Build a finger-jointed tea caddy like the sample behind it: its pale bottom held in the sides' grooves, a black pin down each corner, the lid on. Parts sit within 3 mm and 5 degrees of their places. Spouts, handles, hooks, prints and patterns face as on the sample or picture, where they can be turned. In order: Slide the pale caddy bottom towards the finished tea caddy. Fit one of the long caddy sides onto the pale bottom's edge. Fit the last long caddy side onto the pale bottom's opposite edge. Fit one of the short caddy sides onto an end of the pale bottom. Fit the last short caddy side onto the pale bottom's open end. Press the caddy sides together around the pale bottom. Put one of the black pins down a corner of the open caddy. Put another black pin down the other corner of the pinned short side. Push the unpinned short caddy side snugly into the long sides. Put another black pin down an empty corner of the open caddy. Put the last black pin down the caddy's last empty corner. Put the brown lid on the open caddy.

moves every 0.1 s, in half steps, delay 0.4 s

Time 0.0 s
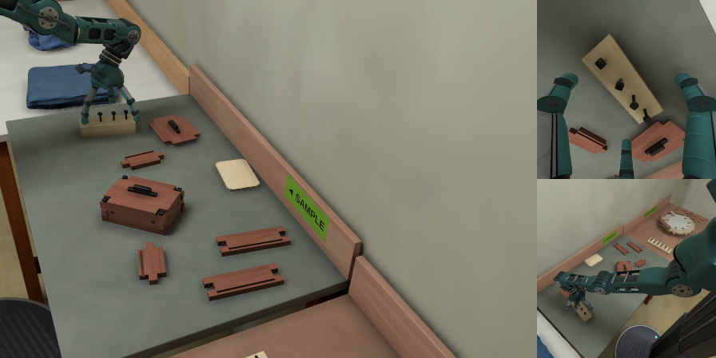C535 R396698615500600500574500567148t500416653i573542653m427542653e368615582

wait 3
Rt500499500
Rt500494497i505503497m495503497
Rt500486491i513507492m487507492
Rt500480486i518511487m482511487
Rt500482486i517510487m483510487
hold
Rt500496496
hold
hold
R498506506504490498500
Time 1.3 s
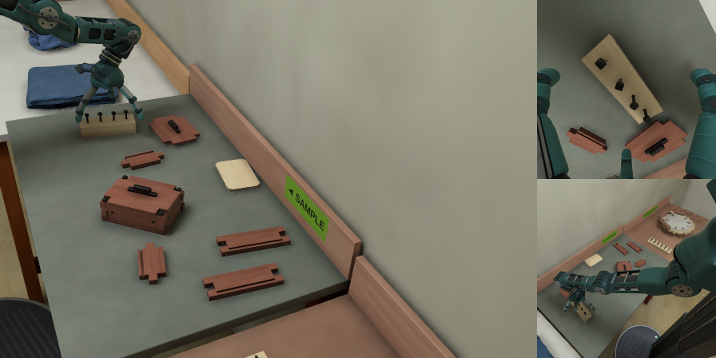C535 R396698615500600500574500567148t500394637i591553640m409553640e368615582

R497512515510476492500
R494520524514458485500
R492524531519442479500
R487516535519432471500
R482504531515428467500
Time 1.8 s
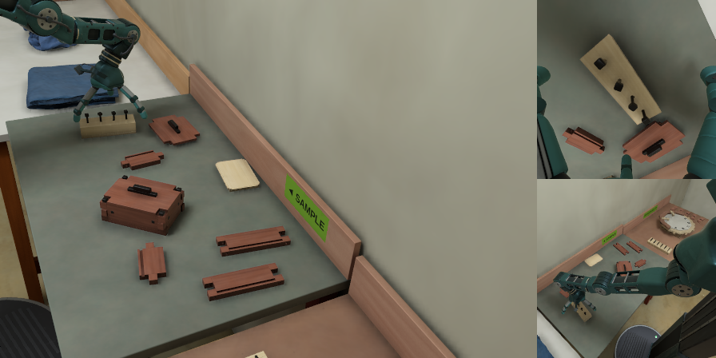C535 R396699616502600503569496573148t500392635i593554638m407554638e366618581

R476488525507426464500
R473474520501426465500
R467464517491424470500
R465462513482426476500
R464466512477426485500
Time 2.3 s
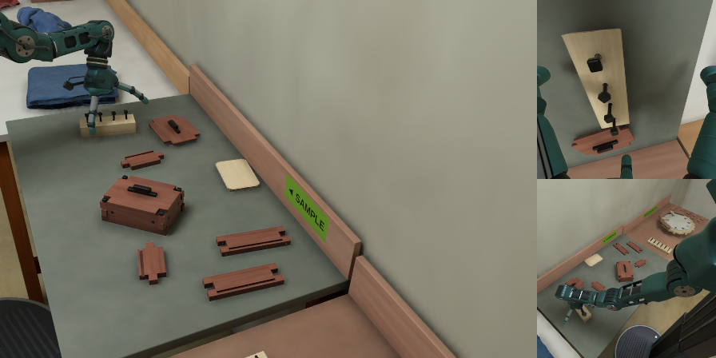C535 R393702625519596522512475596148t500392635i593554638m407554638e349635574

R461474513471426493500
R461480513466424502500
R462486511467426507500
R462488511469424511500
R463488509472424513500
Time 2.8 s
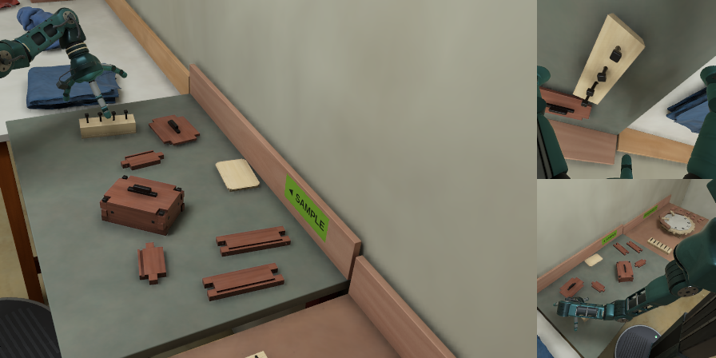C535 R384693628520596521444493583148t500392635i593554638m407554638e337641570

R462484507477424514500
R466482504482430512500
R473486501489446510500
R483490501494464506500
R491494499498482503500
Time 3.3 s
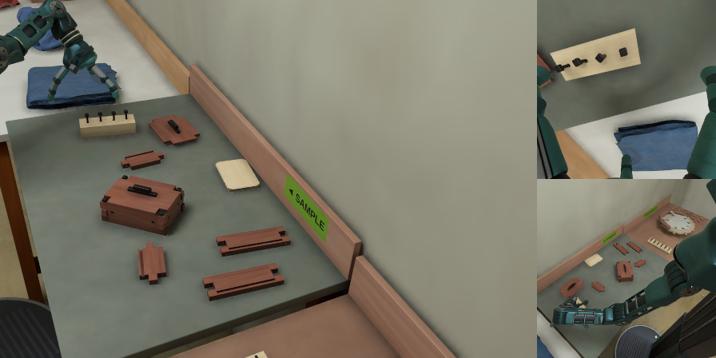C535 R373689631502600502404502529148t500392635i593554638m407554638e334640572

hold
R500500500500500500500
hold
hold
B500500494
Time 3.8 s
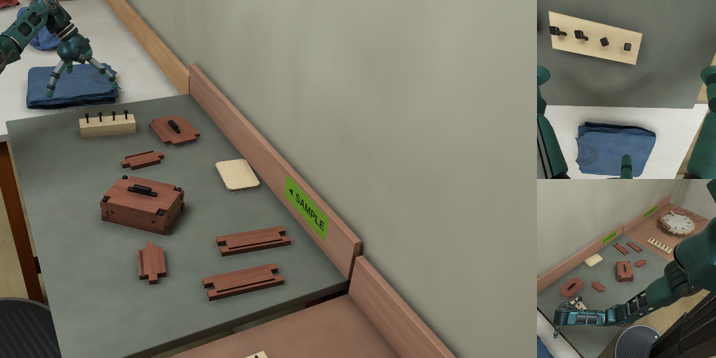C535 R369687631498600497400498500148t500392635i593554638m407554638e333641571

B500500485
B500500472
R501500498 B500500461
R502500497 B501500451
B501500442
R503500499 B501500435
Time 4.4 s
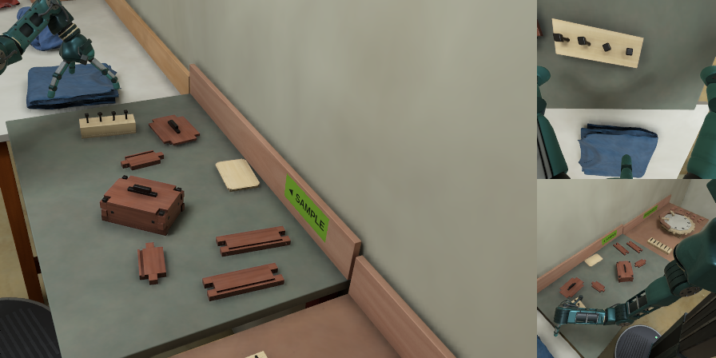C535 R373687628498600497400498504148t500392635i593554638m407554638e335641570

B500500429
R501500498 B500500424
B501500420
B501500417
B501500417
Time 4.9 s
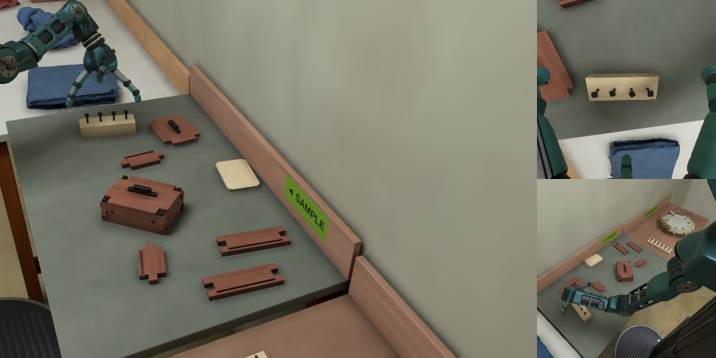C535 R396687611497600497403498525148t500392635i593554638m407554638e346641562

B500500420
B501500423
B501500427
B501500433
B500500441
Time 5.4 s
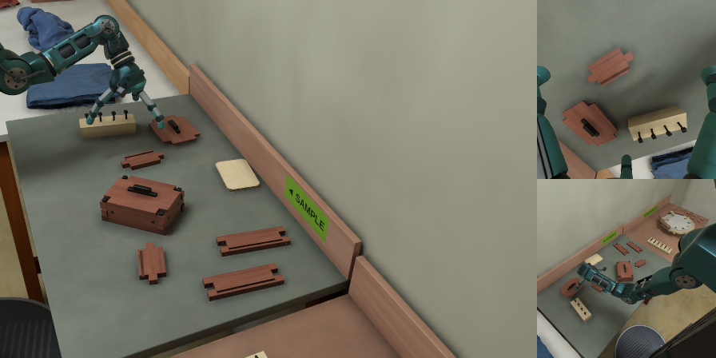C535 R421687580496600498415498552148t500392635i593554638m407554638e358642548

B500500451
R499500502 B500500460
B501500471
R501500503 B500500482
R499500504 B501500494
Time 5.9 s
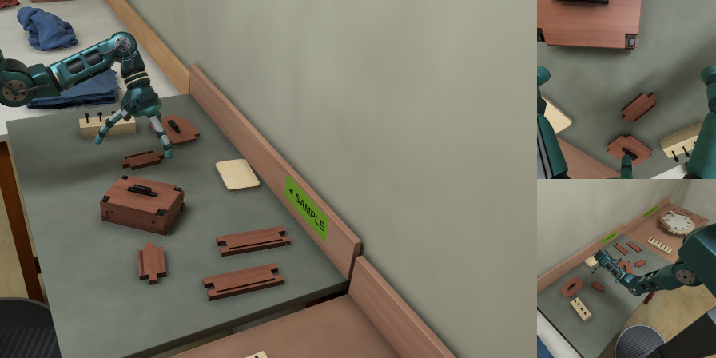C535 R432687552496600499429498571148t500392635i593554638m407554638e364642535

B508500502
B521500508
B535500513
B548501518
R513506499 B557501521
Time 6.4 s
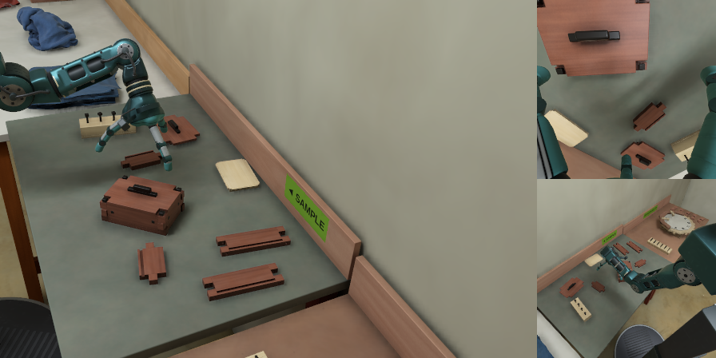C535 R435687545496600499433498575148t500392635i593554638m407554638e366641532

B562501522
B563501522
R496498502 B562501523
B557501520
B548501517
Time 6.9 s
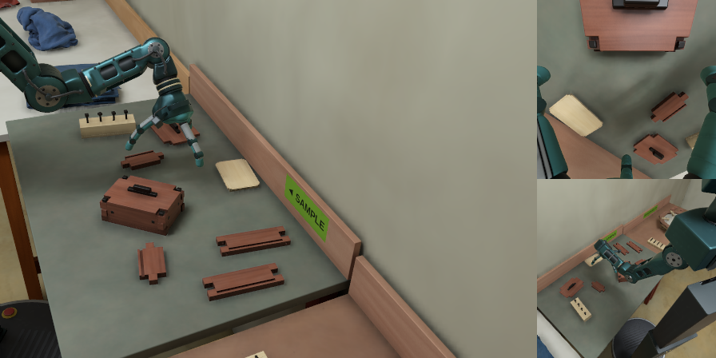C535 R458687551496600499429498570148t500392635i593554638m407554638e390641534

B537501513
R497498498 B523500508
hold
hold
R491500499 B500500500
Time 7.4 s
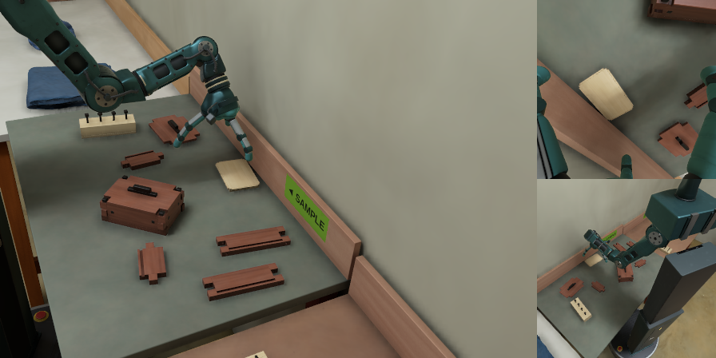C535 R483687560496600499424498565148t500392635i593554638m407554638e416641538

R492530502
R495566504
R496584507500498500500
R491576506
R489546502
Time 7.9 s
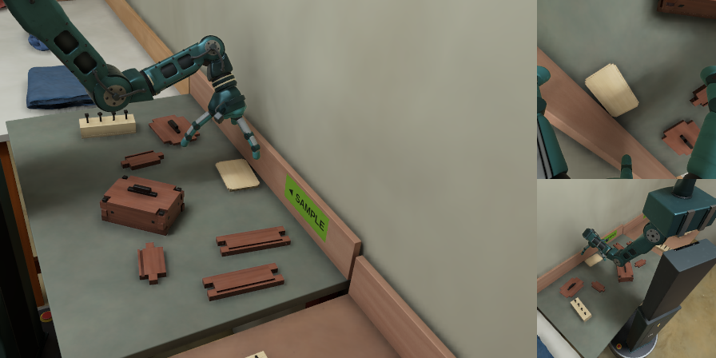C535 R484689560497600499424498565148t500392635i593554638m407554638e418642538

hold
hold
hold
hold
hold
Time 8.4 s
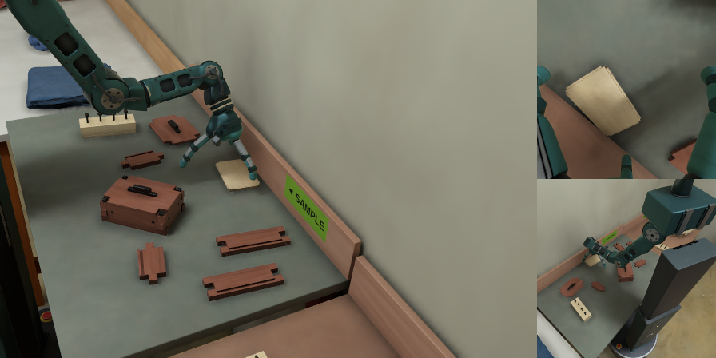C535 R482704561497600499423498564148t500392635i593554638m407554638e416643537

hold
hold
hold
R502508501
R503516502
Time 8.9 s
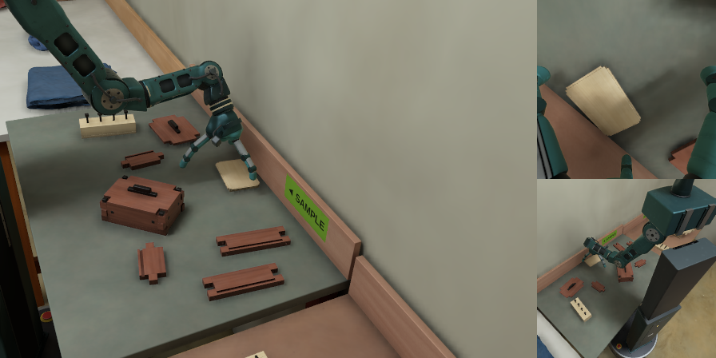C535 R483704561497600499423498564148t500392635i593554638m407554638e416643537

R503526502
R503530502
R502530501
R500526500500500500500
R500518500
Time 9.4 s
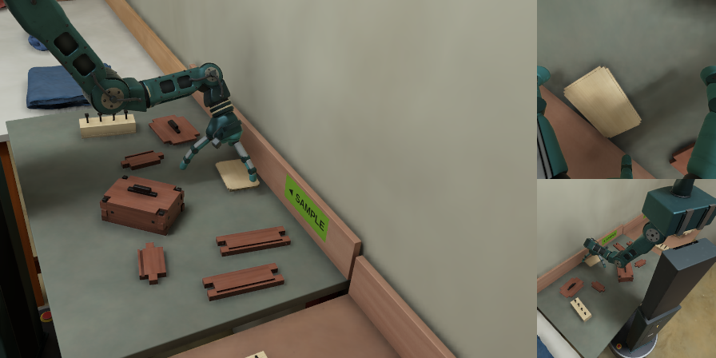C535 R483707562497600499423498564148t500392635i593554638m407554638e417643537

R500510500
R500504500
hold
hold
Rt500504504i497498502m503498502
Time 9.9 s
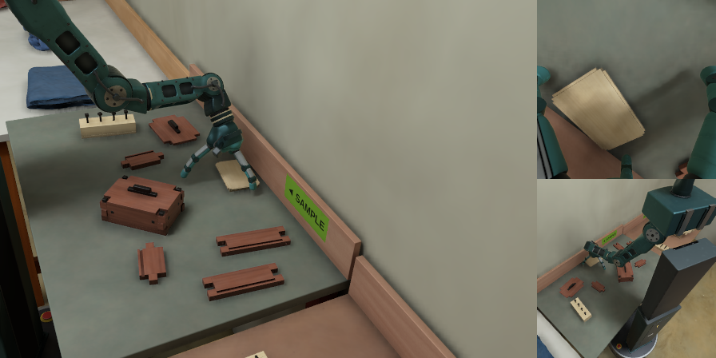C535 R483713562496600499423498564148t500392635i593554638m407554638e418642538

Rt500509508i492495506m508495506
Rt500513510i489494508m511494508
Rt500512509i490494507m510494507
Rt500511507i492495506m508495506
Rt500509506i490495507m510495507
Rt500507504i496498503m504498503
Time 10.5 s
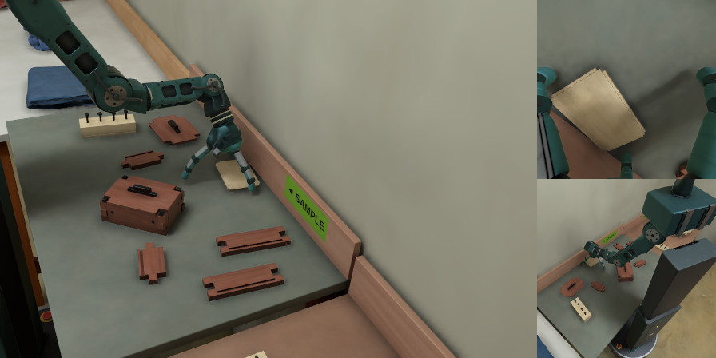C535 R483713562496600499423498564148t500400643i587550643m413550643e418642538

Rt500501500i495497503m505497503
Rt500497498
Rt500501500i493496503m508495504
Rt500507502i489494504m511493504
Rt500509503i489494504
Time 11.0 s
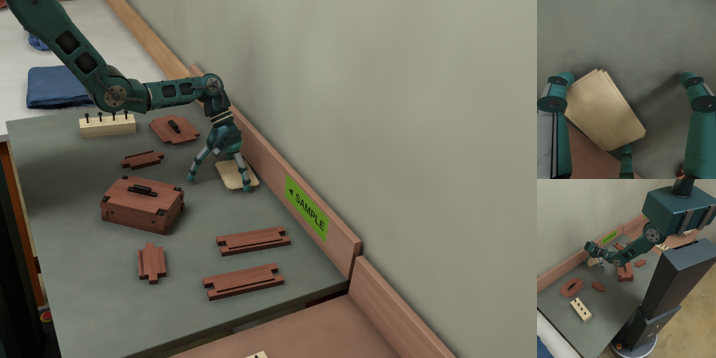C535 R483713562497600499423498564148t500412651i576544650m422545650e418642538

Rt500513505i489494504m513492505
Rt500510504i494497502m511493505
Rt500509504i499499501m509494505
R500502500t500506502i503502499m507495503
Rt500505502i505503499m505496502
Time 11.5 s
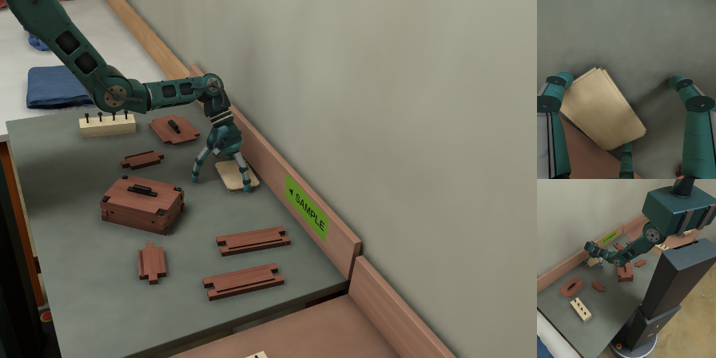C535 R483713562497600499423498564148t500411650i564537655m426543651e418642538

Rt500504501i506503498m504497501
Ri505503498m503497502
Rt500503501i505503498m503498502
hold
Rt500502501
R493500496
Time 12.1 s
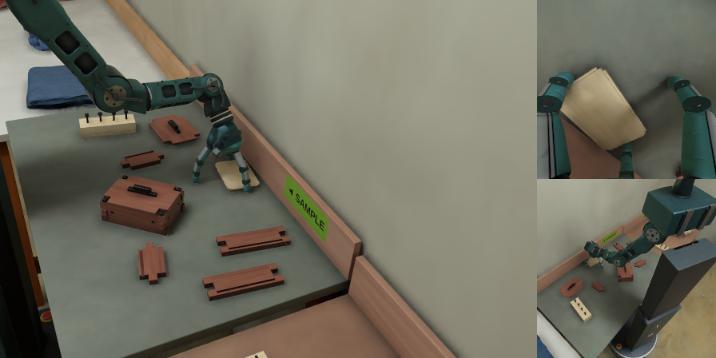C535 R483713562497600499423498564148t500411650i567538655m425543651e418642538

R483500489i501501499
R470500483t500502501
R462500478m503498501
R457500474
R457500474
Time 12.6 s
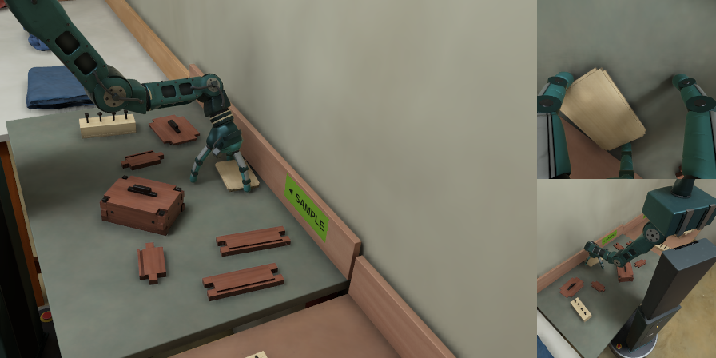C535 R483713561497600499423498564148t500411650i571541653m424544651e416643537

R467500481
R479500489
R489500495
Rt500502501m502499501
Rt500501500m501500500
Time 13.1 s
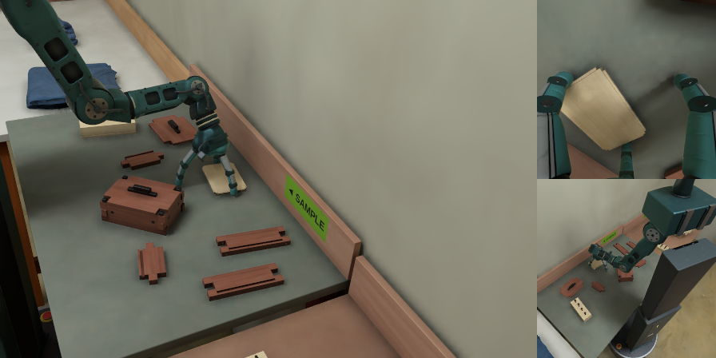C535 R473713555497600499423498564148t500410650i571541653m425544651e406648531

Rt500499500m499500500
Rt500499499i501501500m499501499
Rt500498499i502501500m498501499
Rt500497498i503502499m498501498
Rt500495497i506504496m495503497
Rt500492494i511506492m491505493
Rt500489491i515508489m488507490
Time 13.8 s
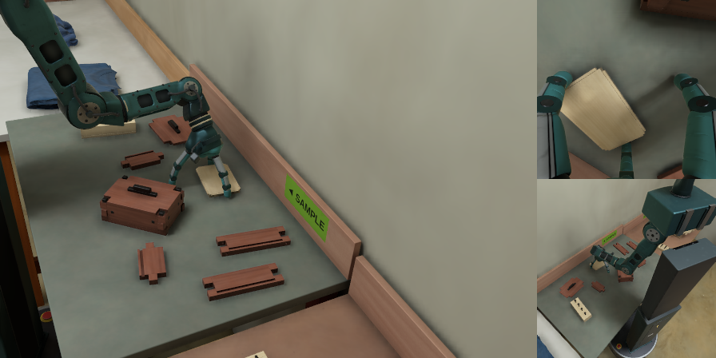C535 R470713554496600499423498564148t500409649i573542652m423544650e404649530

Rt500487489i517510488m487508490
Rt500491492
Ri506504495
Rt500499499
hold
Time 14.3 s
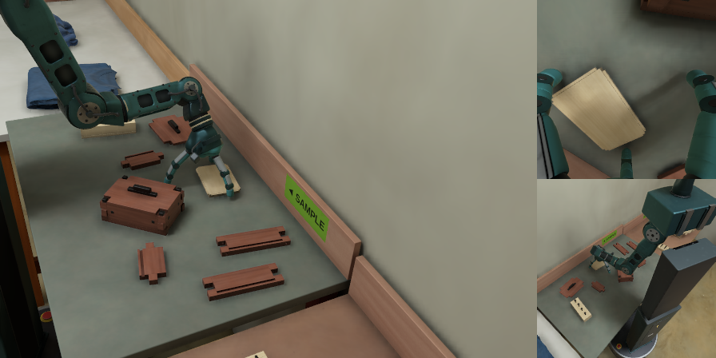C535 R470713554496600499423498564148t500396639i588551642m411552641e404649530

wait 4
R500486500
R500472500
R500464500
R500466500
R500478500
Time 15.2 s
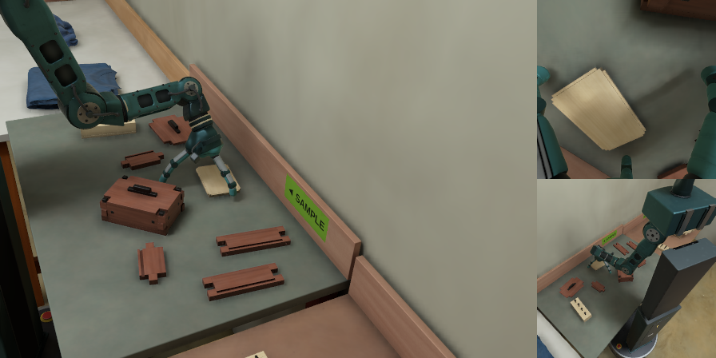C535 R471712554496600499423498564148t500391635i594554638m406554638e404649530

hold
hold
hold
Rt500501501i500500501m501500500
Rt500507506i495497505m506497505
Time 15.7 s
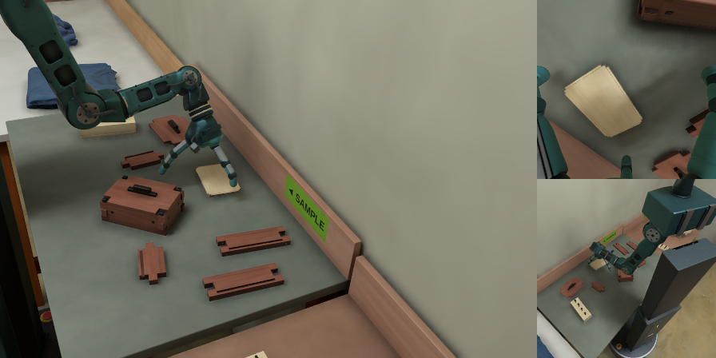C535 R470705554496600499423498564148t500391635i594554638m406554638e404649530

Rt500515512i487492510m513492510
Rt500520515i482489513m518490513
Rt500519511i484491510m516491510
Rt500511506m510494506
Rt500504502
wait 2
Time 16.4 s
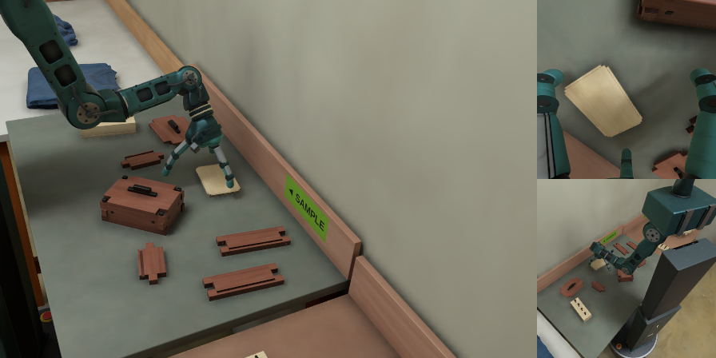C535 R470705554496600499423498564148t500409649i580546648m420546648e404649530

R504496493500502500500t500505500i494497501m506497501
R510490485498504499500t500511500i490494501m511494501
R519482474496508499500t500511500i490494500m511494500
R525476466496512499500t500509499i491495499m509495499
R529474459496514499500t500506499i491495499m509495499
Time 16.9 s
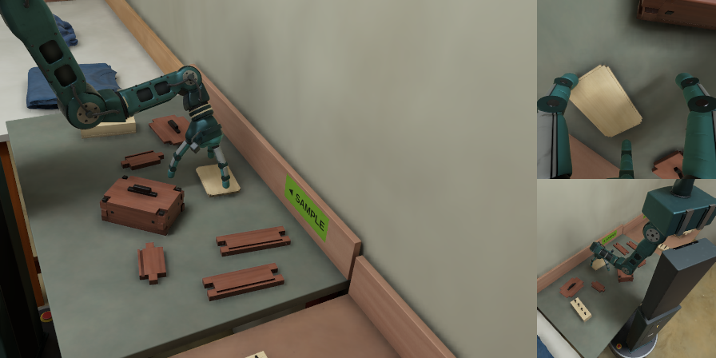C535 R471705554496600499424498564148t500417653i572542652m428542652e404649530

R531474456495514497500t500505500i490494500m510494500
R531474456495514497500t500505500i489494500m511494500
R531476456494514498500t500507500i489494500m511494500
R532478454494514498500t500508500i490494500m511494500
R533482452495514497500t500509500i490494500m511494500
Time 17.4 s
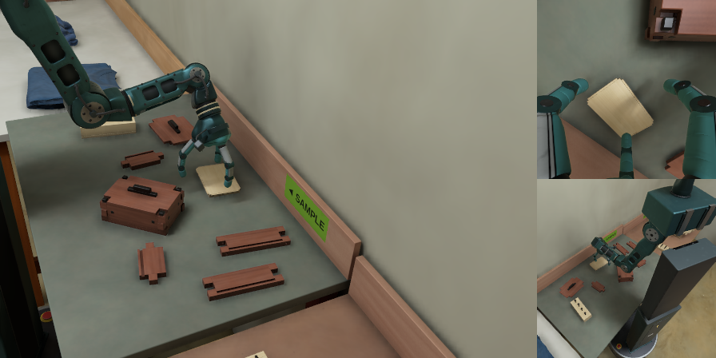C535 R477699545497600495431501572114t500432652i556532652m445532652e409648529

R533490450495514497500t500509500i490494500m510494500
R533494450493514496500t500509500i490495500m505497500
R531500449493514496500t500509500i496498500m504498500
R531504449494516494500t500511500i496498500m503498500
R530510450495516492500t500504500i499499500m501499500
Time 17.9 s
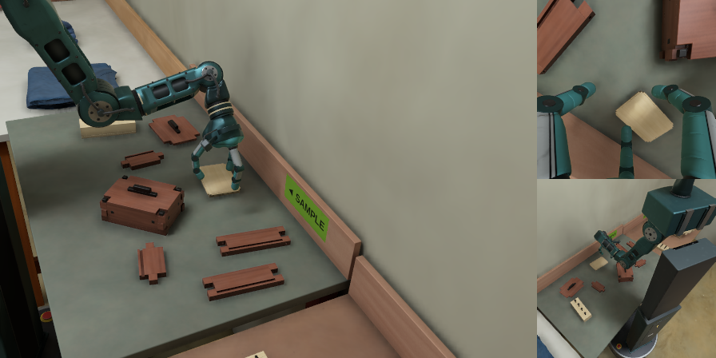C535 R486694532499600491440506580082t500444652i540523652m461523652e415646528

R530514450495514492500t500503500i493496499m506496499
R530518450495514492500t500502500i499499500m502499500
R527522451494514494500t500505500
R526522453496512495500t500505500
R529522452496512495500t500502499i497498499m503498499
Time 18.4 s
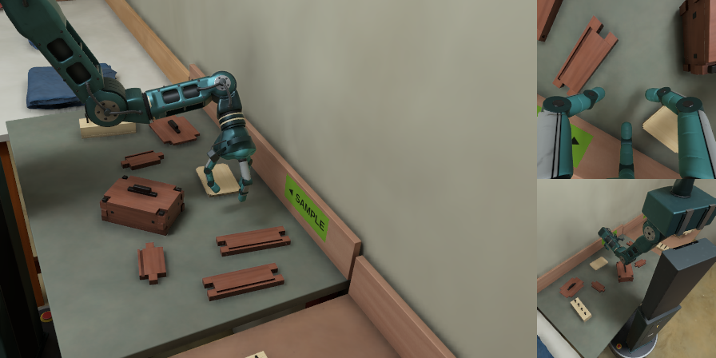C535 R494696519502599487452513587066t500455652i534519652m466520652e420644525

R528522454497514493500t500502500i501500500m499500500
R526520460496512495500t500501500
R520516470496508495500
R513510480498506496500
R507504490
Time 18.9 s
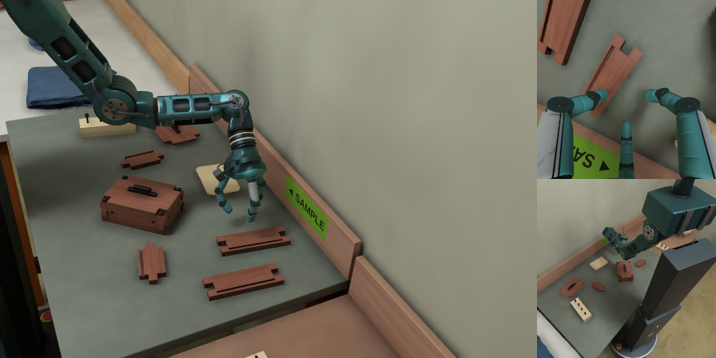C535 R501702506505598483464518592059t500460652i532518652m468518652e427640522

hold
hold
hold
hold
R500508500
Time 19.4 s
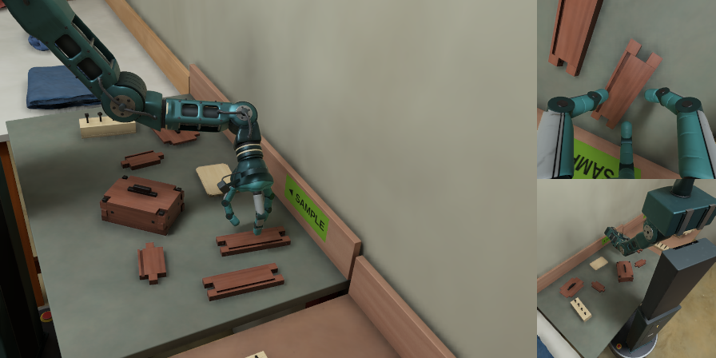C535 R504704501506598481469520593061t500461652i533519652m467519652e431638521

R498516499
R498522499
R500524500
R500524500
R500520500
R500514500
R500508500
